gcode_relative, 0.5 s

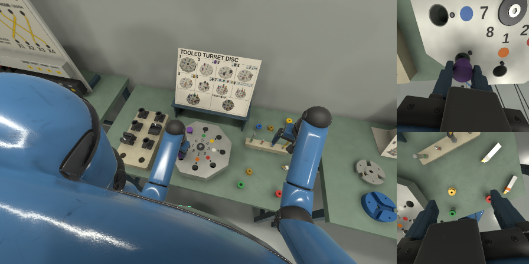R 573 -129 1076, 10 2 -99, 0 -100 -2, 94. L 376 290 937, 0 0 -100, 1 -100 0, 34. Base. Head 28 58. Camera 90 33 1742, 46 25 -85, 48 -88 0

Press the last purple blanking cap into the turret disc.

T2 G91 G1 X-0.2 Y0.8 Z-27.5 A0.0 B0.0 C0.0 S23.1
